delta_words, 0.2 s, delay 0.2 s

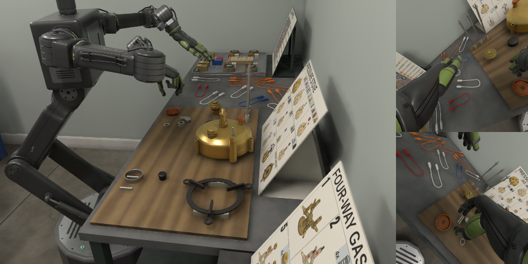R -138 488 1288, 0 100 0, 99 0 11, 37, tips 15 21 125, 24 72 125, 6 73 125, -10 40 66, -21 39 59. L -65 416 1437, -5 100 1, -98 -5 19, 29, tips 55 -104 74, 27 -143 97, 5 -153 102, -17 -145 97, -40 -123 85. Base. Camera 601, -3 46 89, 100 5 0

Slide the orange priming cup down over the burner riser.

R down 52 away 18 ccw 2t499501500m500499500r500500500l500500500 L right 0 close 1t500500500i500500500r500500499l500500500 B500500500
